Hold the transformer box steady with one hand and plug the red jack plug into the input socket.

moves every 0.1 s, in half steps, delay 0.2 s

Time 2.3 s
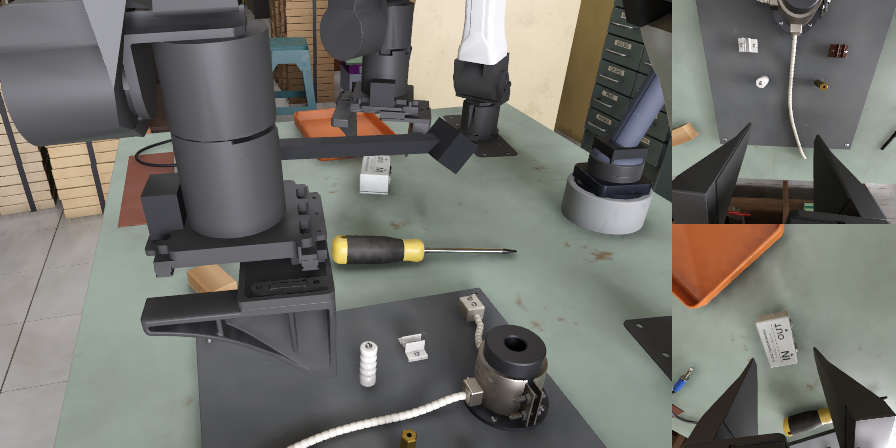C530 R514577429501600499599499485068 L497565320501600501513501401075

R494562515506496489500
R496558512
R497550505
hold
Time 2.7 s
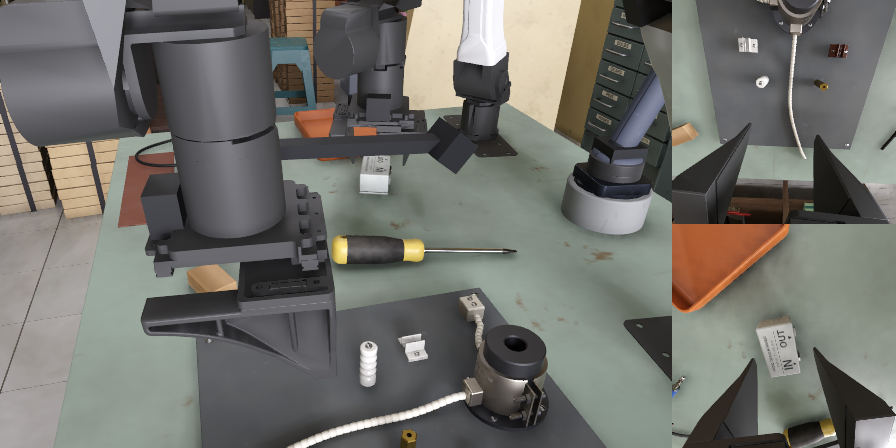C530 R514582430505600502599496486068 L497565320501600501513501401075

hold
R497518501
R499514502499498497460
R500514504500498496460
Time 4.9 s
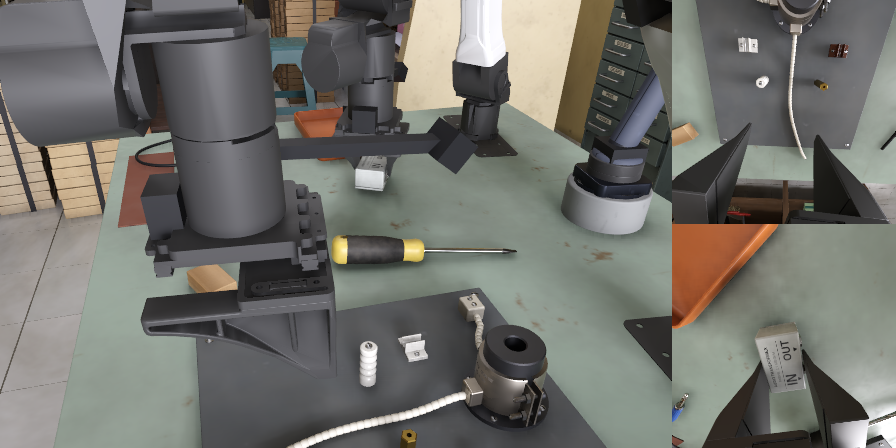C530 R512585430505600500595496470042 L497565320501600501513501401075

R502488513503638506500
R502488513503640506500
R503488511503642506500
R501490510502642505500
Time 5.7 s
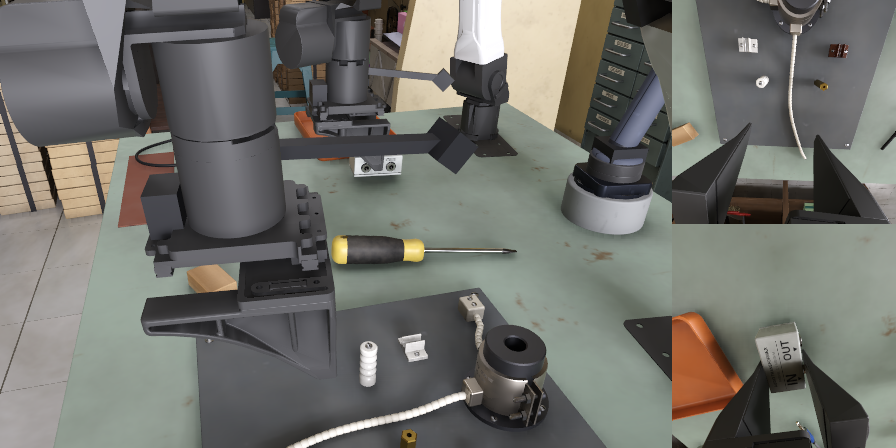C530 R512584434502600500508500400042 L497565320501600501513501401075

R497498496500642500500
R495500493500638500500
R493500492500634500500
R491500491497620501500
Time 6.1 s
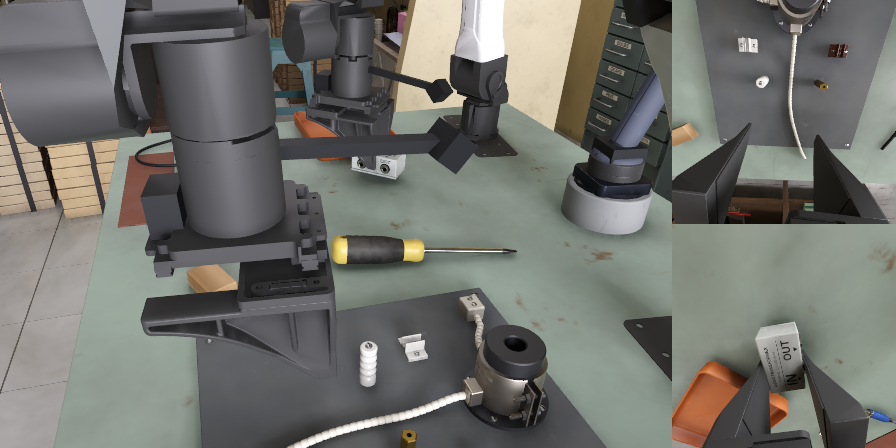C530 R513584436503600501449503414042 L497565320501600501513501401075

R491502491497604501500
R492514493498578499500
R493526496499554497522
R495526497
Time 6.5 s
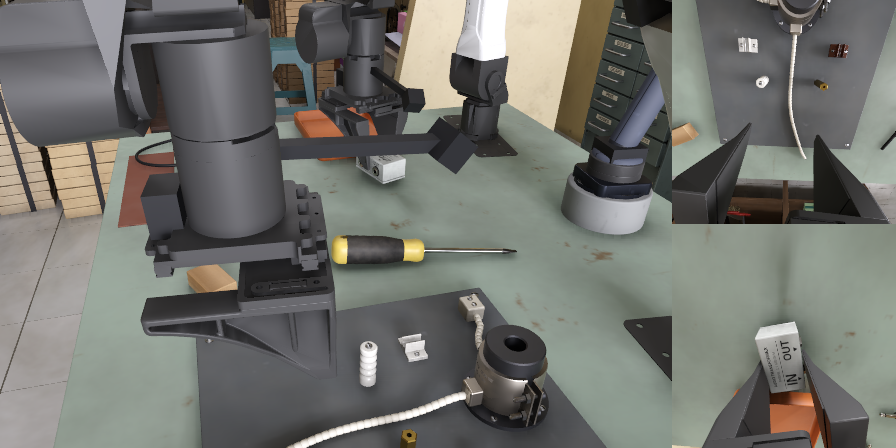C530 R514585436504600502412504452042 L497565320501600501513501401075

hold
hold
hold
hold
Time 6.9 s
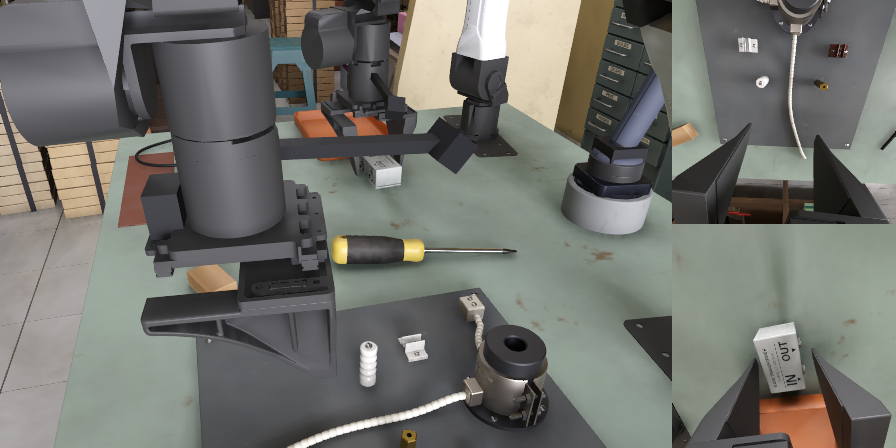C530 R514588435505600501404505471064 L497565320501600501513501401075

hold
hold
R496472498497504501500 L506496522503508506500
R489438494496502503500 L513494543507516513500
R482416499498492504500 L521494570510526519500
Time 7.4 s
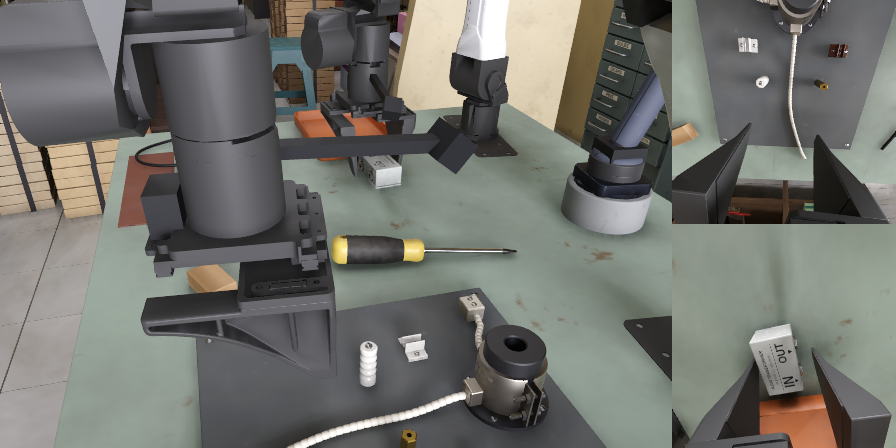C530 R513588435504600500404504472064 L497565320501600501513501401075

R467402503500478504500 L523490596515536526500
R456422515503464504500 L517486611518542535500
R451454528504452500500 L515488615519544535500
R449484536509444496500 L513490614521546536500
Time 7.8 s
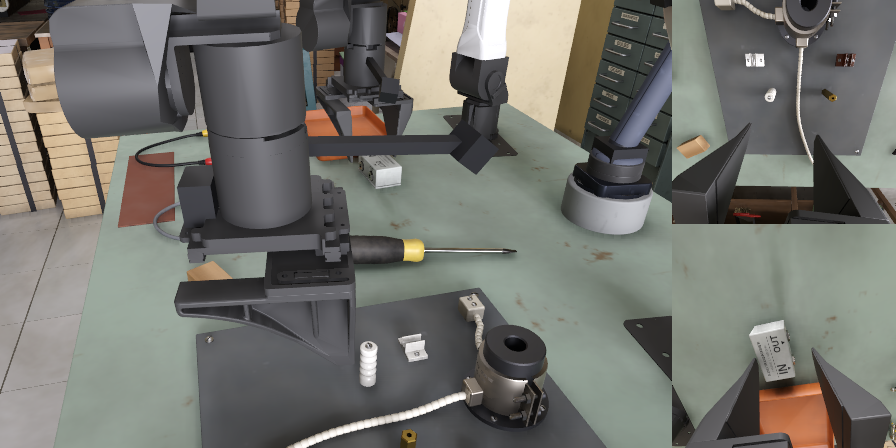C530 R509578434501600499405501469064 L501566329497600505502505400075

R443504538509438496496 L512490613521546536500
R439506533508434498500 L511490615521546536500
R434502530504432502500 L513490616521546536500
R428500529504432502500 L513488616523546537500
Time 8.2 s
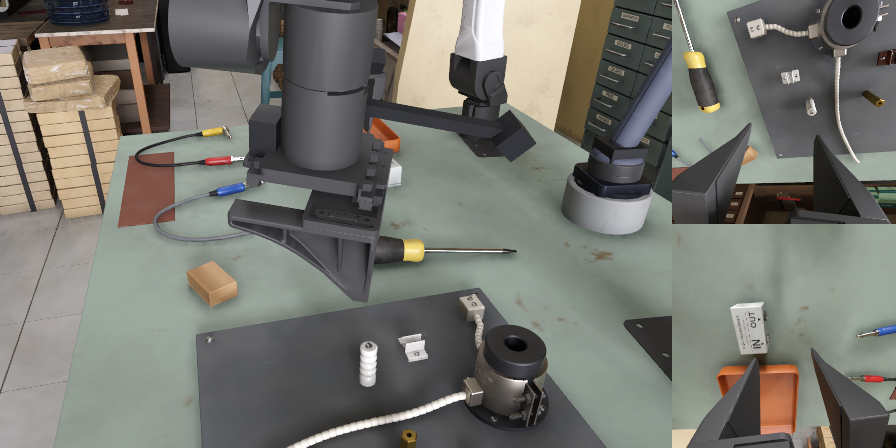C530 R501574436501600500412501453060 L505565344487598514482511402075

R427502531503432504495 L516490613523546537500
R427502531504432502500 L520490615523544537500
R429500530504432502500 L521490618524544536500
R429500526502434501500 L524490620524544536500
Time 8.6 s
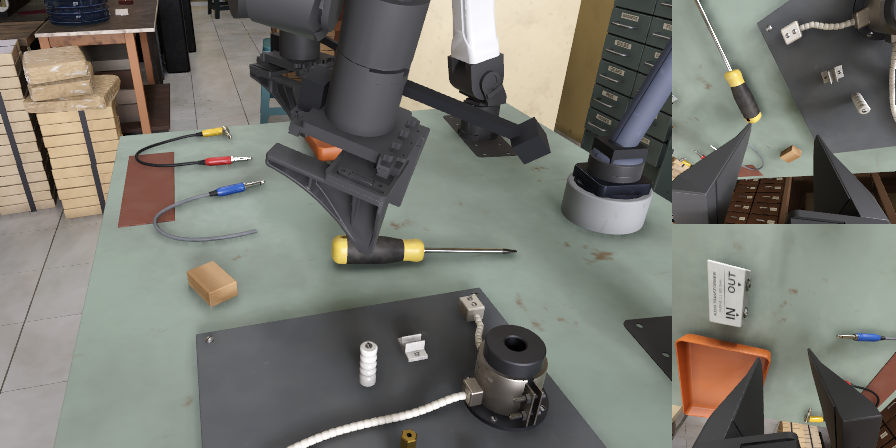C530 R490574439499600501428500431055 L510564360478594526459515410075

R429502523500434500495 L525490618524546536500
R430506524500434500500 L524490615524544536500
R432510525501434498500 L521492613522544535500
R434514526501434498500 L515504615521544532500
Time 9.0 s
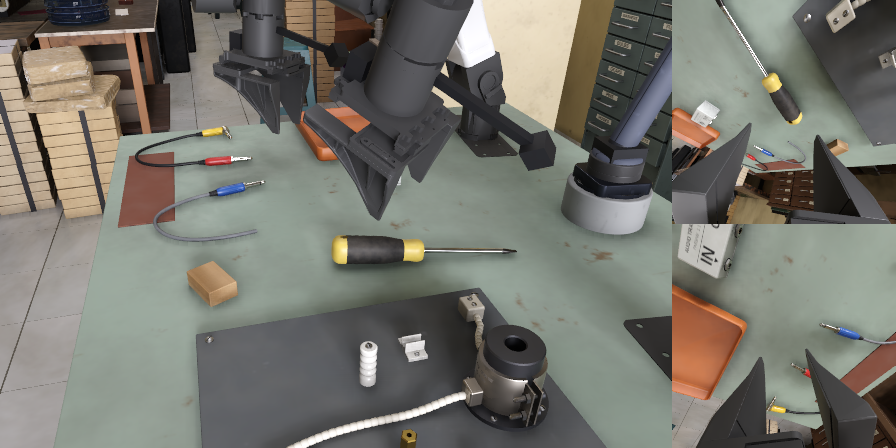C530 R479573442495600501450498413050 L515564376473588539439516423075

R434520526501434498496 L512520618519546528500
R437526525501434498500 L509528618519546528500
R441532525501436498500 L507536622519546528500
R447534522501440498500 L504546618518546530500
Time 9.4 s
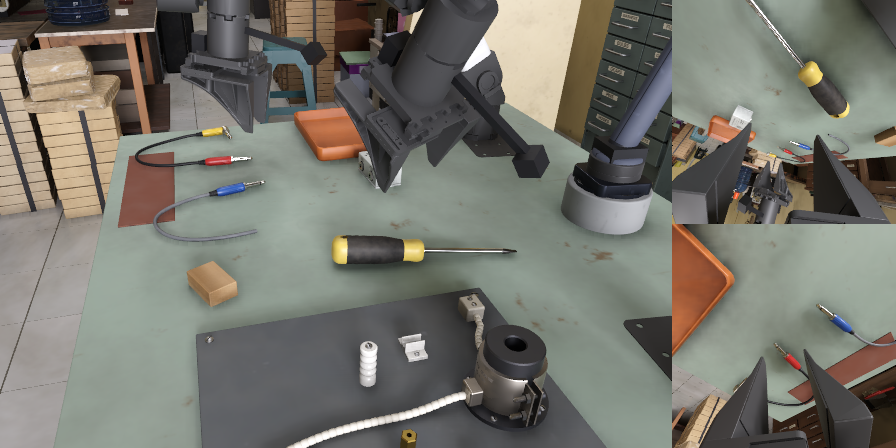C530 R467574444493600499476498403046 L520565392471580552422512439075

R453532520499446497500 L502546615519542528500
R461528518499454497500 L488536614520530527500
R466524516499462497500 L477524610519518524500
R479520514500472496500 L475518598516508517500
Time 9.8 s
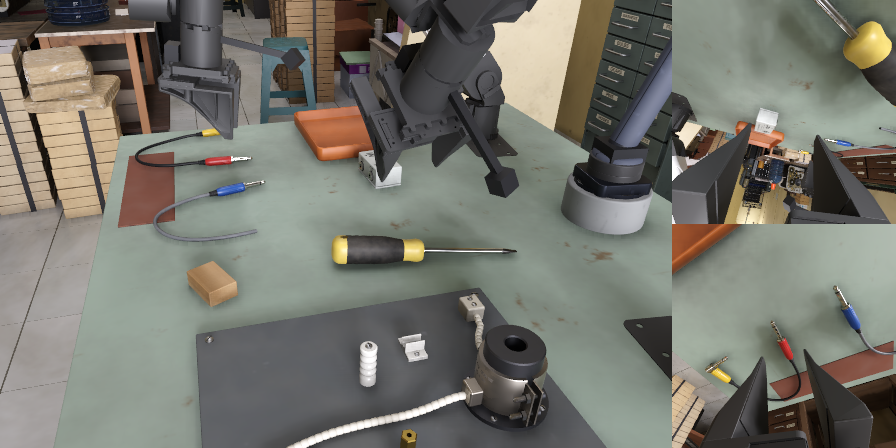C530 R458578446492600498502498400046 L522571408475574563410506457075

L475510580
L475496559
hold
R502510505
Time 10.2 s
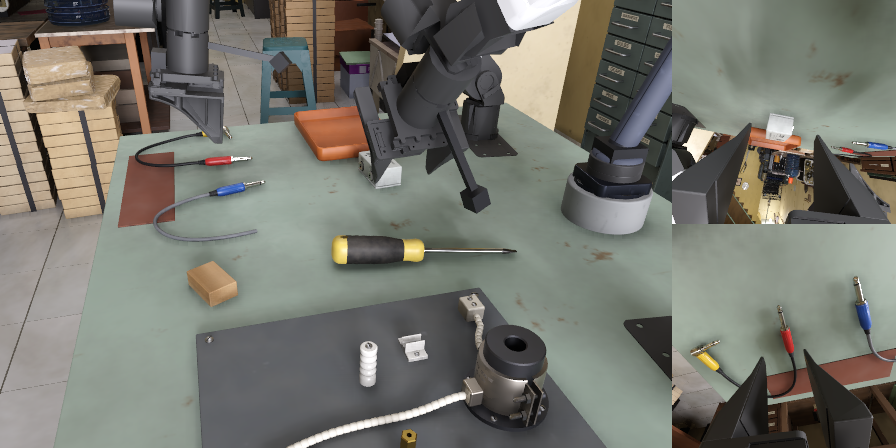C530 R453580448492600497517499401046 L521578421476569568406502465075

hold
R501514503 L490494519
R504532497502500496500 L490500531505498503500
R507552490505500496500 L490506544506498501500
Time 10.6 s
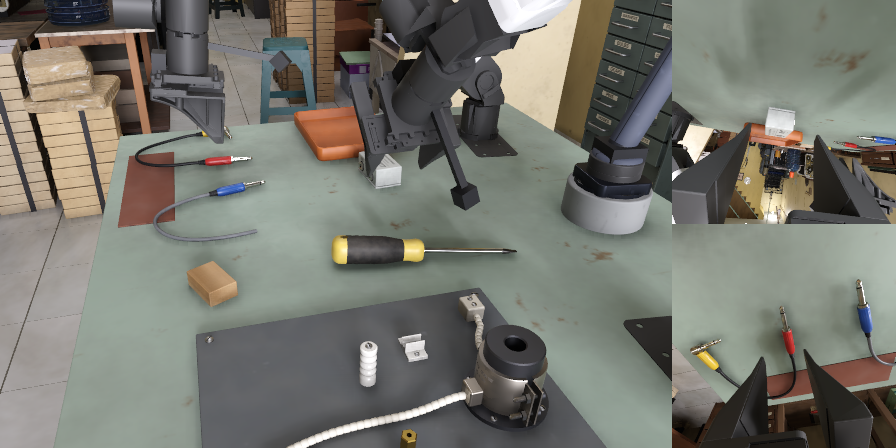C530 R454580448492600497518499402046 L520577423474567570406501465075

R508570489 L488514555508500502500
R507580492 L487518559
R500572491 L485518553
R493562492 L485514544508498502500
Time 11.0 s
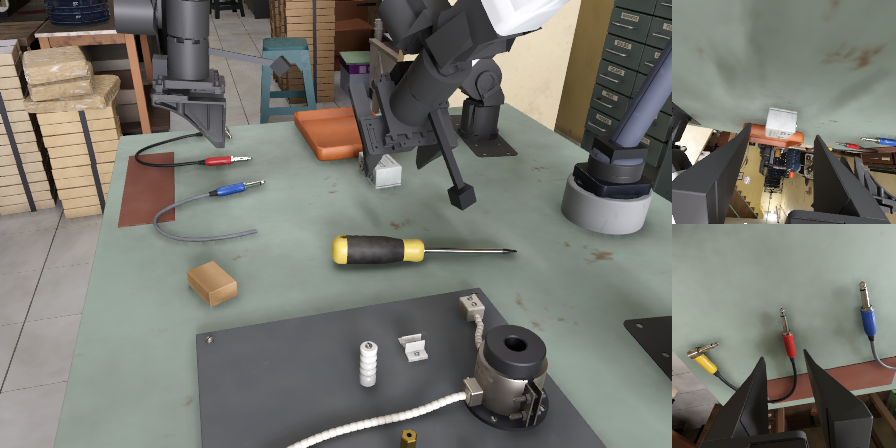C530 R454582448493600498519499402046 L519578426475567570406501465075

L485506535
R494534494
hold
R504524497504502497460 L491492520505498503460
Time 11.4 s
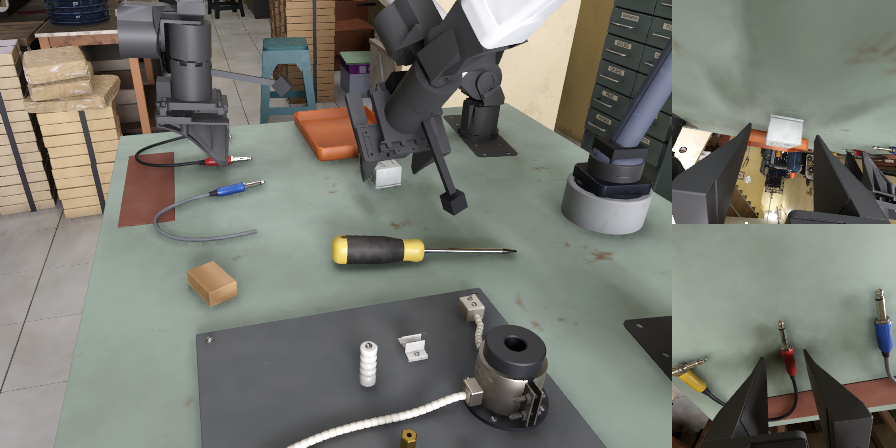C530 R454589447493600498519500402046 L519582431475566571406502465075

R505524498504502497460 L492492519505498503460
R506524497504502497460 L493494517504498502460
R506524497502500496481 L494496515504500502460
L494496515504500502490
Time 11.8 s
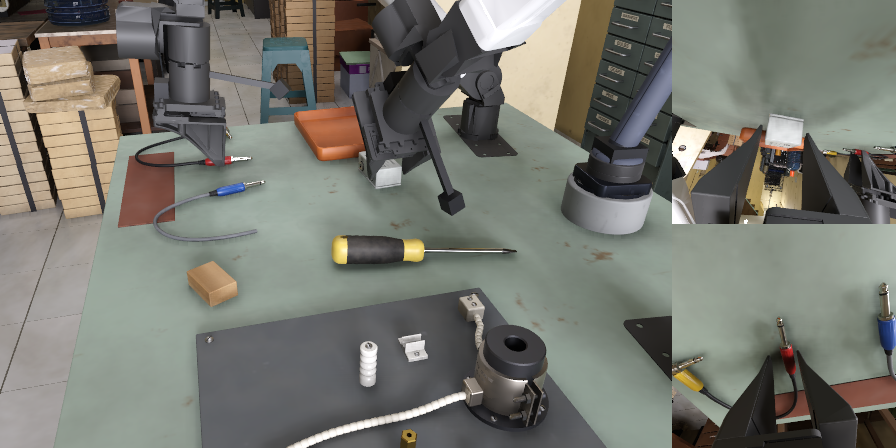C530 R453589447492600498519500402019 L518582431474565571406502465042

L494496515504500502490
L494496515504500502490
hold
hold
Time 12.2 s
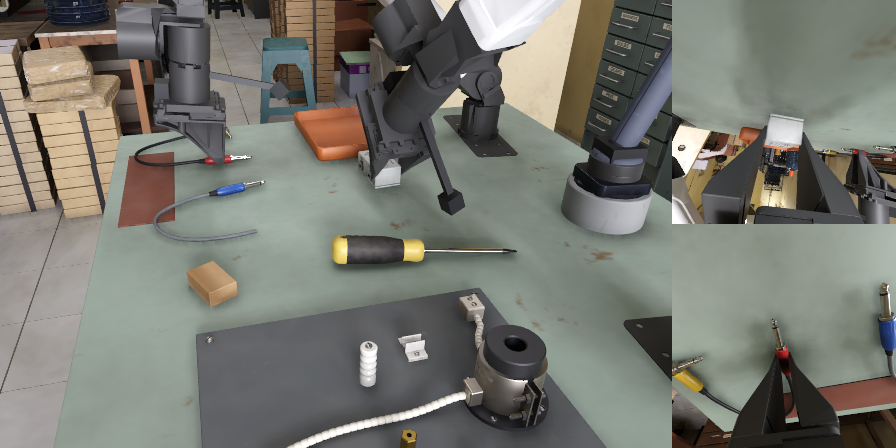C530 R453590447492600498519500402011 L518582431474565571407502465040

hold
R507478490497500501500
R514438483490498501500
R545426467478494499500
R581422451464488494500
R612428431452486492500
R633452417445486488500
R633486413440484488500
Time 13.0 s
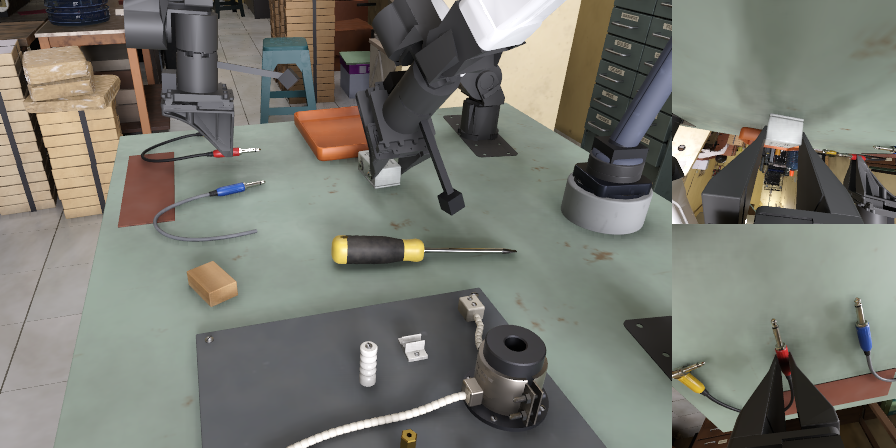C530 R460584445495599491520492402012 L518582431474565571407502465040

R626516418439482490500
R607530433446486494500
R583532447453488499500
R553518460
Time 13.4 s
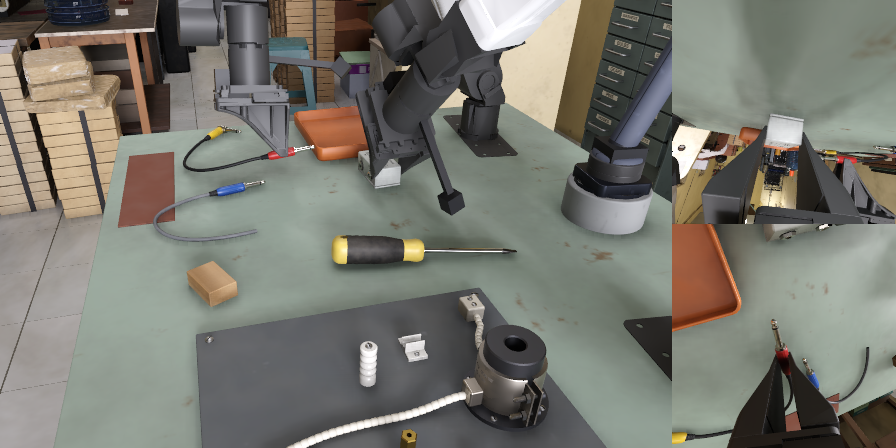C530 R482583436506595469523468408011 L518582431474565571407502465040

R528504470473494513500
R508492477
hold
hold
